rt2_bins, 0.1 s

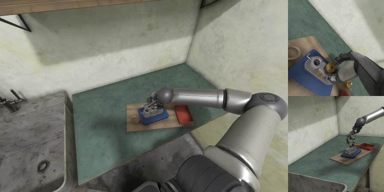R 447 -298 110, -2 0 -100, 96 -29 -2, 34, tips 13 16 105, 20 63 106, 5 62 105, -8 34 55. Base. Head -30 48. Camera 118 -42 646, 58 -33 -74, -50 -87 0

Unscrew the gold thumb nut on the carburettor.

0 129 128 128 128 128 84 147 128 128 128 128 128 128 128 128 128 128 128 128 128 128 128 128 128
